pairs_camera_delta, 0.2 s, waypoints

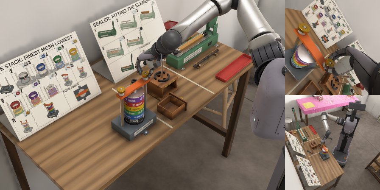R 10 -83 1350, 0 76 65, -83 -37 43, 23, tips 14 22 104, 20 57 105, 5 58 105, -8 34 50. Base. Camera 1054, 1 -76 -65

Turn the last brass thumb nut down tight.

position x=-1 y=+0 z=+1 rotation rx=-0.1 ry=+43.0 rz=+37.5 grip=-15 thumb thumb_x=+0 thumb_y=+14 thumb_z=-4 index index_x=-1 index_y=-6 index_z=-2 middle middle_x=+0 middle_y=-7 middle_z=-2 ring ring_x=+0 ring_y=+0 ring_z=+0 | base forward=-1 left=+0 turn_left=+0.0
